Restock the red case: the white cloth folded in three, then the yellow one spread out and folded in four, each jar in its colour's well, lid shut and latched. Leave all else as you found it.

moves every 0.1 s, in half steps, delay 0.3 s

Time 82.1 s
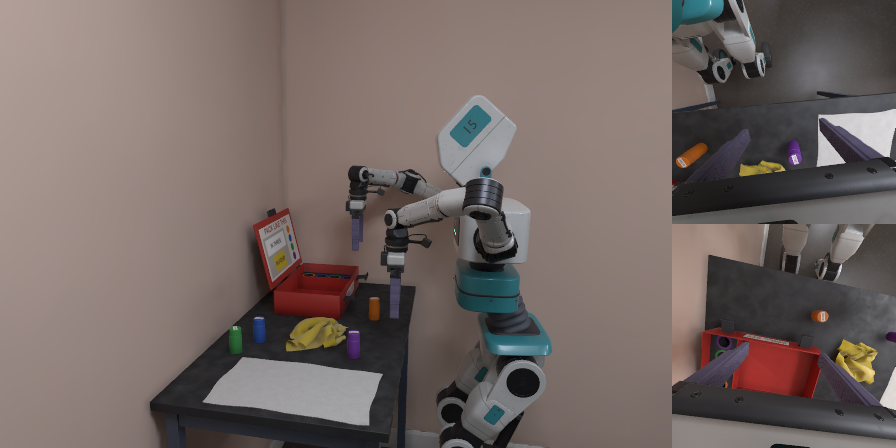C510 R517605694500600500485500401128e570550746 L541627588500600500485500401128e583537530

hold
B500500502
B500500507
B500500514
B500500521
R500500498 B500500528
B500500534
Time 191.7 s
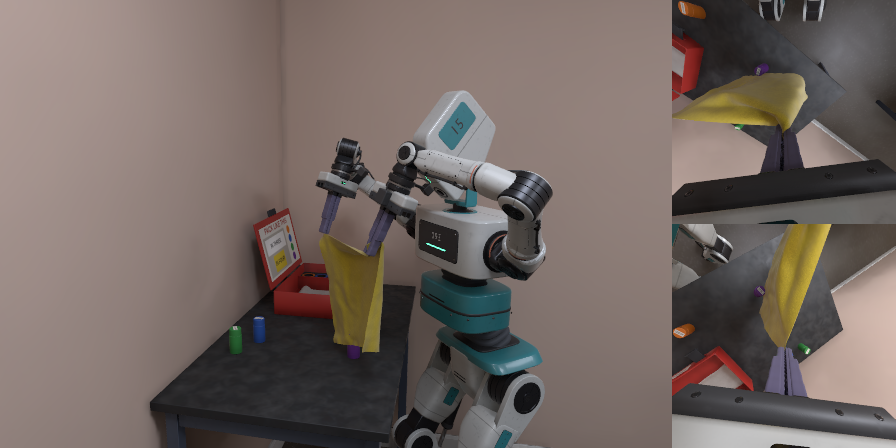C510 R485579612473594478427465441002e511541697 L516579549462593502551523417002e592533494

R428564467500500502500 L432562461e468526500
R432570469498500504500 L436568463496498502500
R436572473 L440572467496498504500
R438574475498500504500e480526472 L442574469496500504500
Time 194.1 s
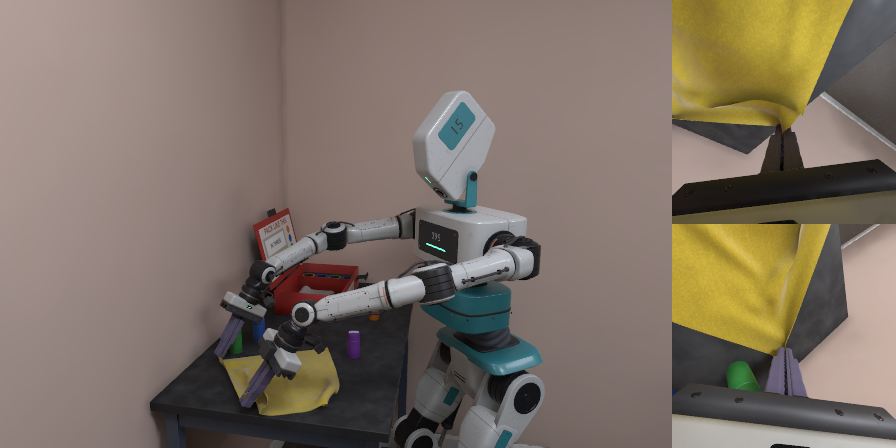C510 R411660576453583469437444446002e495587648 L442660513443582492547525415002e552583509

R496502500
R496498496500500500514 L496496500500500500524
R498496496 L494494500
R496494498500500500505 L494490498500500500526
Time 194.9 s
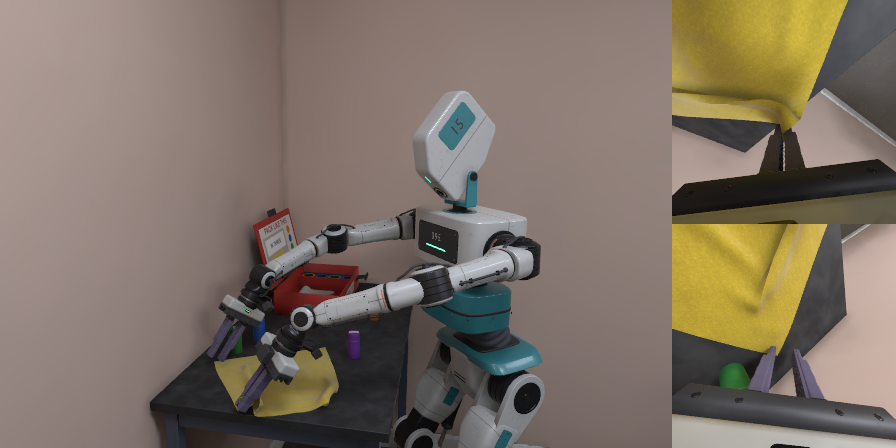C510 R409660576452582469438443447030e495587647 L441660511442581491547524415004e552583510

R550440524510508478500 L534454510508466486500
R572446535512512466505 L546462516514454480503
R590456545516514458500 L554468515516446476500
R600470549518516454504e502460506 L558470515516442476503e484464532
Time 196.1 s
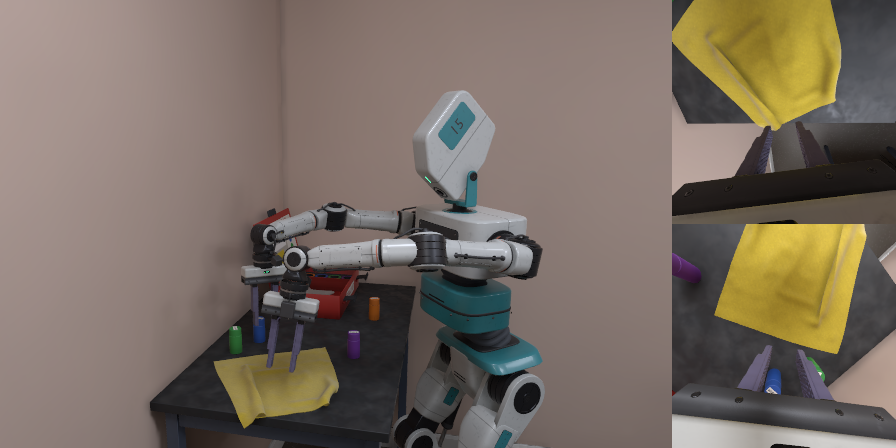C510 R445642593502600493410499456045e494571654 L468639521488599488599512499044e550565515

L528510516516466494500
L518514508510480496500
L508514504506490498500
L502508502
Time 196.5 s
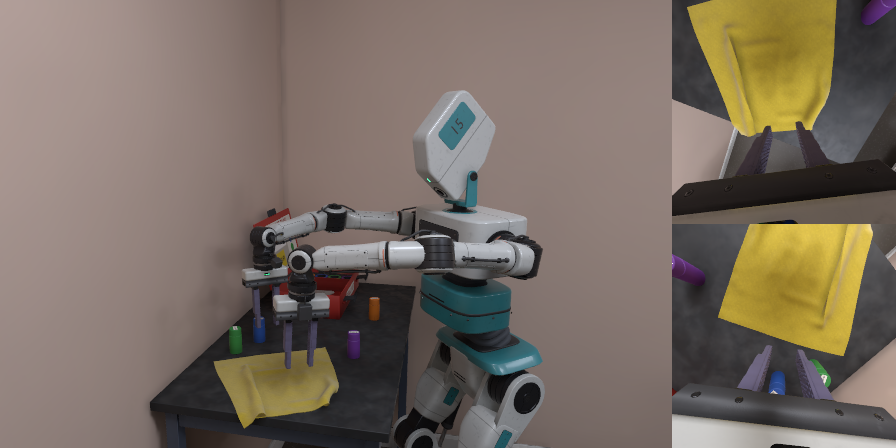C510 R446643593503600494410500456045e494571653 L477640525496600503592503538044e553566509

L500504502
L500502500
hold
hold
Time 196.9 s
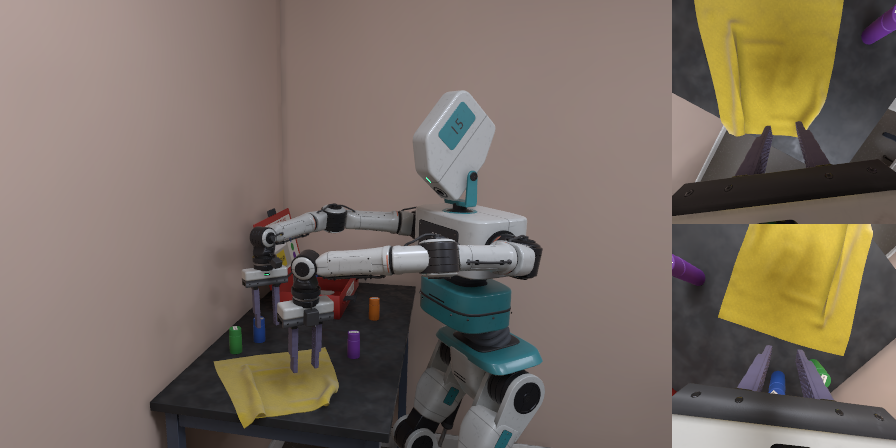C510 R446643593503600494410500456045e494571653 L479643526497600506590500544044e554567508

B501500495
B503500480
R498500502 L498500502 B505500464
B507500455
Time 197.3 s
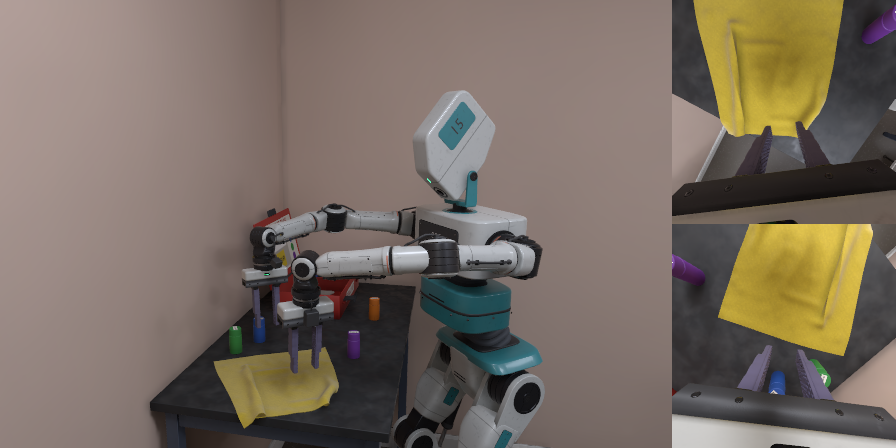C510 R446643594503600494410500457045e494571654 L478643527497600506590500544044e553567508

R500500504 B507500459
B504500473
hold
R502498496 L502498496
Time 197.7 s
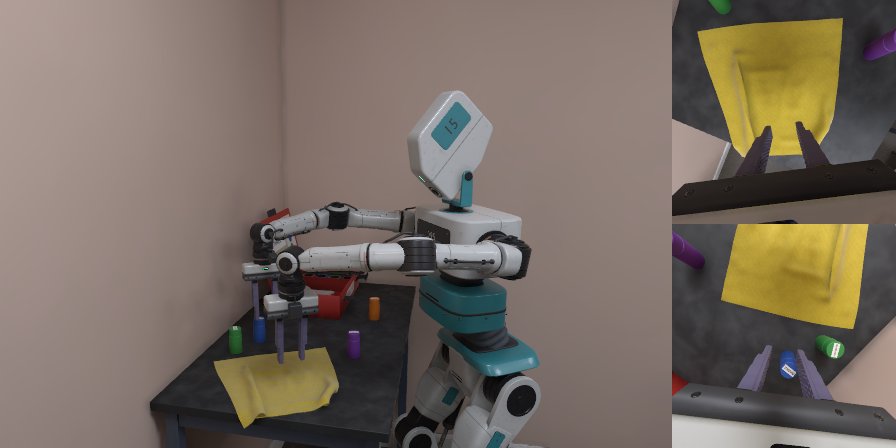C510 R442643613502600493405500468045e497571666 L466643542498600507595500533044e539567514

R500500496
hold
hold
hold
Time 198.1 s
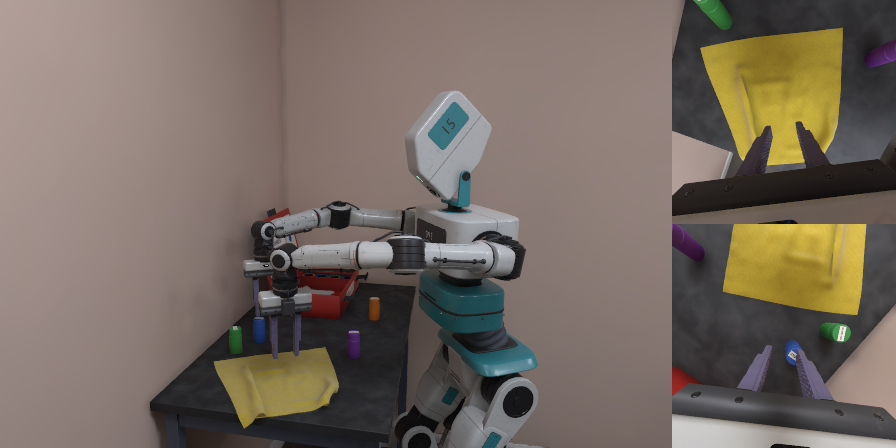C510 R442643615502600493405500469045e498571667 L465643543498600507595500531044e537567515

hold
R502498490 L488504496500486506490
R506496476500502500500 L476508492500470514471
R512492458500504500500 L464512486500456522500
R515488442498506500500 L454514482502444528468
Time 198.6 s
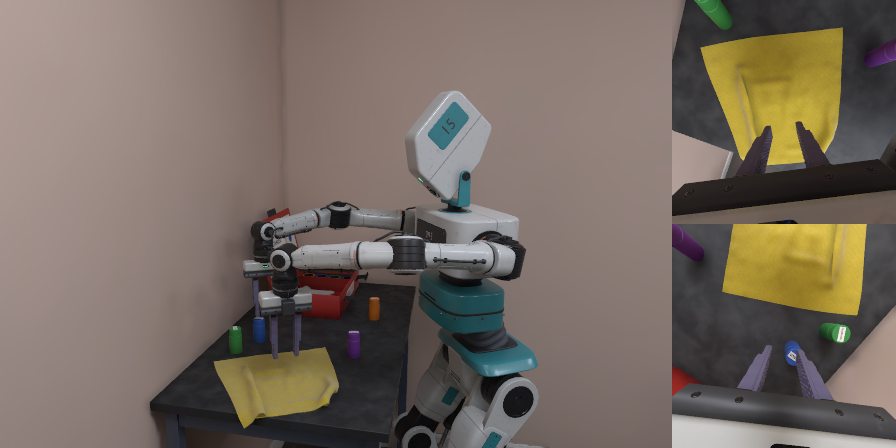C510 R442643615502600493405500469045e498571667 L465643543497600507595500532044e537567515

R519492430498508500500 L452516480506438532500
R519498426498508500500 L450514480510438534500
R519506428498508500500 L450510480512440534500
R515510438500506500500 L450506482516442534500
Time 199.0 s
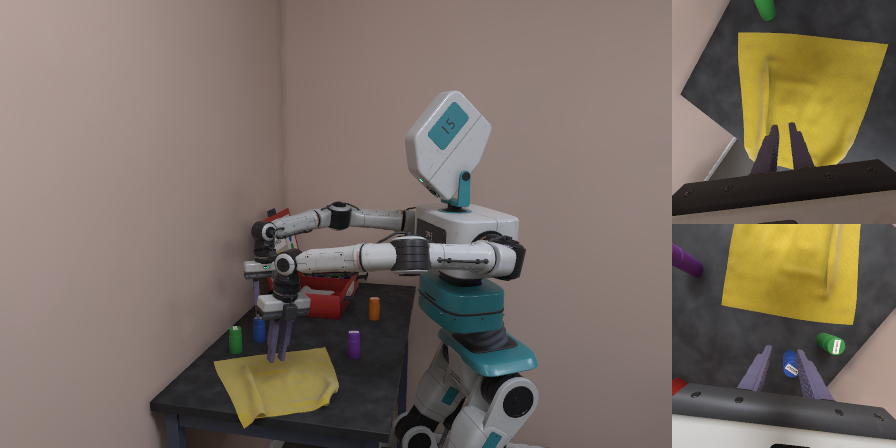C510 R444641605502600493404500473045e498571659 L456646540478597503575515564012e540567510

R512510454500504500500 L452504482520442536500
R508506470 L452504480524444536500
R504502486498502500500 L452512480526448538500
L454524482528452536500
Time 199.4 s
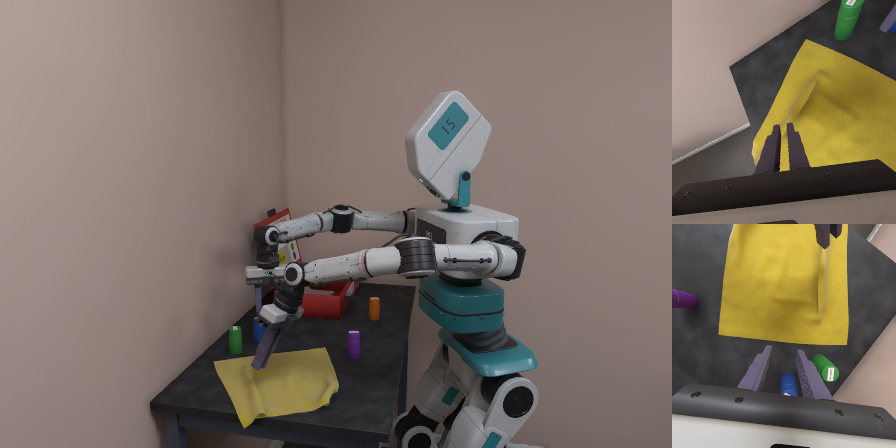C510 R448642590502600492402500478045e500573647 L445648536454589497535521591012e542567507

L466542486524462528500e494536504
L478552492514476520500e492542508
R500500500 L490550496506488510500
L496542498
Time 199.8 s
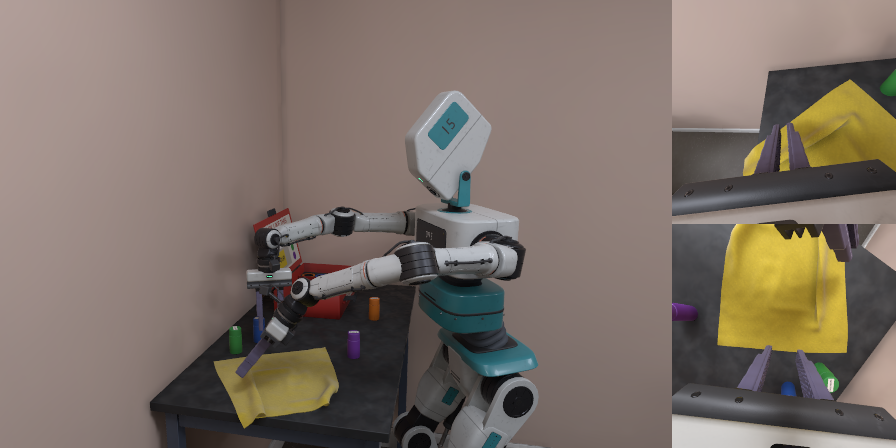C510 R449643587502600491402500479045e501573646 L436651533436576493498508600012e542571506

L498528498
L500518500
L494506498
L486504498
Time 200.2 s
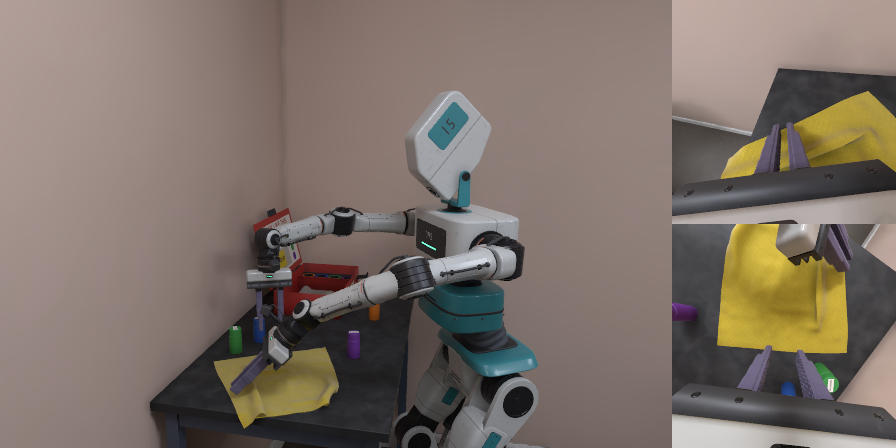C510 R449643587502600491402500479045e501573646 L433662531430571490486500599012e540580508

L476504496
L470504496
L466504496
L466504494
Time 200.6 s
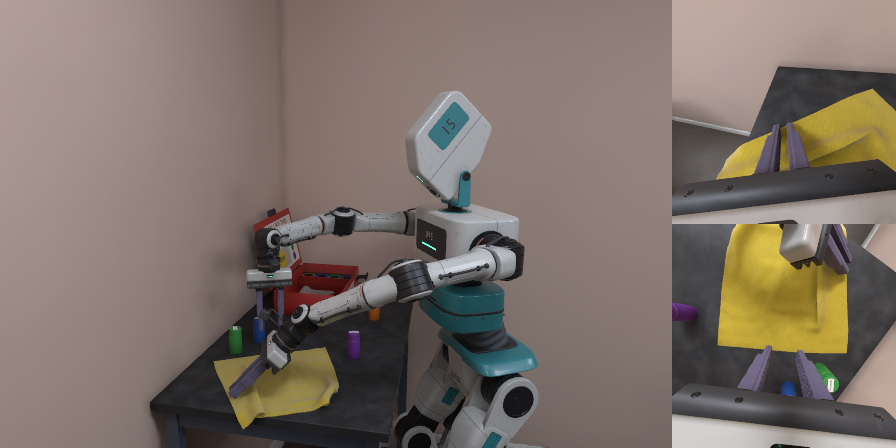C510 R449643587502600491402500479045e501573646 L431663531430571490486500599012e539581511

L466504494
L468504496
L472504496
L482502496
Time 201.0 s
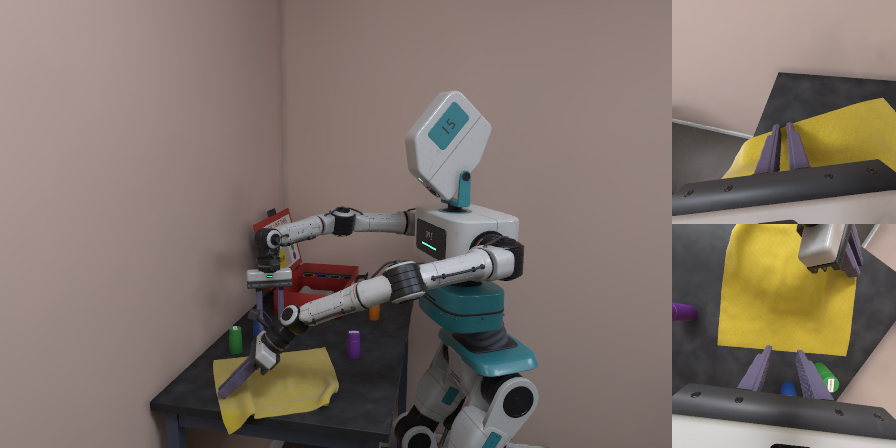C510 R449643587502600491402500479045e501573646 L423663530430571490486500599012e535584517

L496488498
L508468500500500500508
L520446500496506496500e510448470
Re500498500 L532438498492512490524e516438466
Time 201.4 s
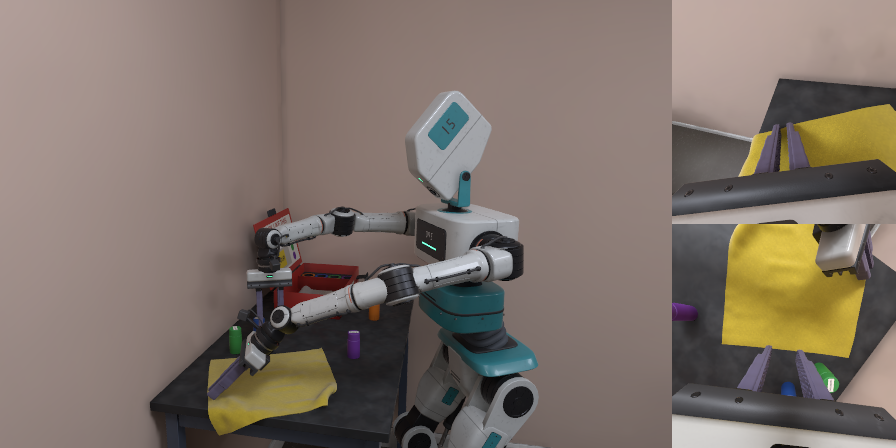C510 R449643587502600491402500479045e501573646 L419663530430571490486500599012e534586520

L542446490482524480500
L552460484476538472520
L556470481474546466500
L558474479474550464500
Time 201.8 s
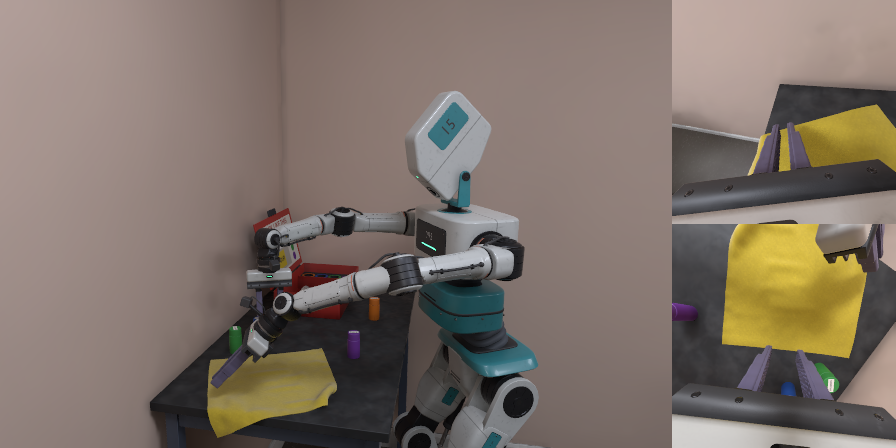C510 R449643587502600491402500479045e501573646 L424651529433574491493506600035e537575513

L558478481476552464500
L560482479478554466500
L560486479482556466500
L558492479486556466500
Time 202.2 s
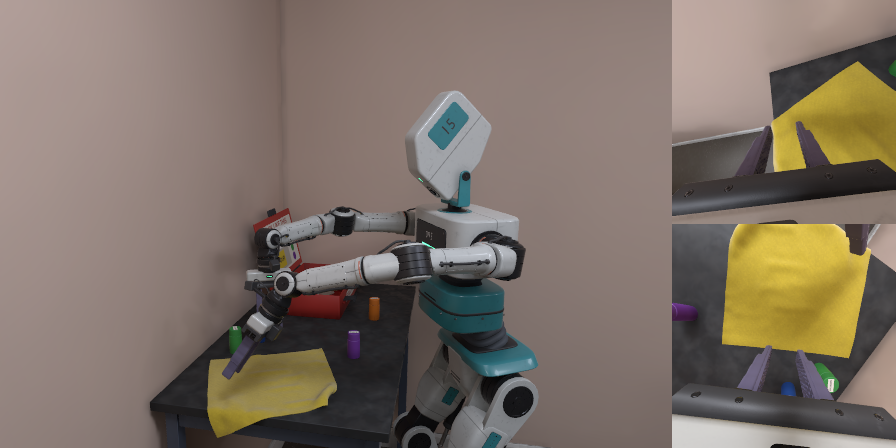C510 R449643587502600491402500479045e501573646 L436645525450587495530523593045e540569509

L558496479488556468500
L560498481492558468500
L560500479494558470500
L556506481498556472500
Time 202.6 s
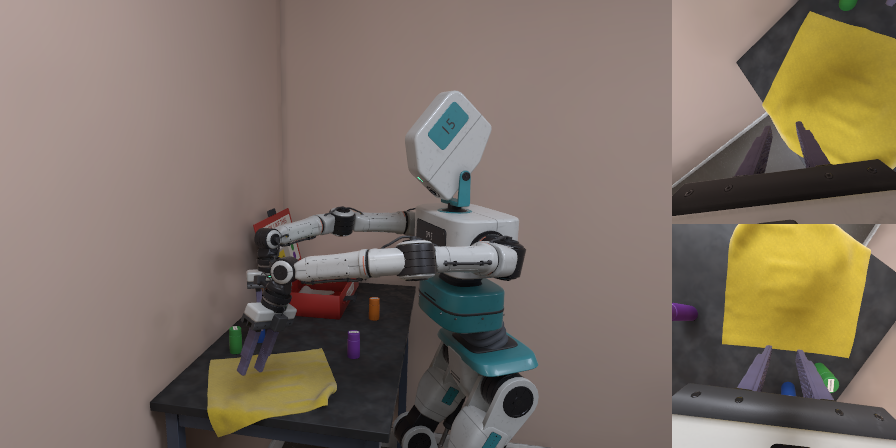C510 R449643587502600491402500479045e501573646 L449642520471596499570521568045e541568507

L546506484500546476500
L532504490500532482500
L518502494498518490500
hold
